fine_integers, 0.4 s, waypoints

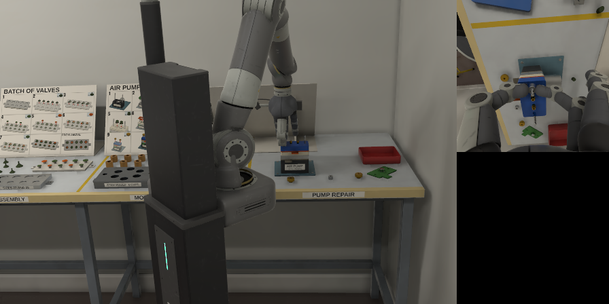R 434 220 912, 2 2 -100, 72 70 2, 11, tips 0 -20 157, 30 106 171, 0 14 159, -30 108 170. Base. Camera -698 -1167 1521, 51 79 -33, 83 -56 -5
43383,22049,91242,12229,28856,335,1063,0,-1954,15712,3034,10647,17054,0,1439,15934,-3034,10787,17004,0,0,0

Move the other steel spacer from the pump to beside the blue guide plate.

43361,21991,92932,12228,28855,341,0,0,-1411,15432,3034,9734,17586,0,574,15532,-3034,10115,17308,-13,0,3
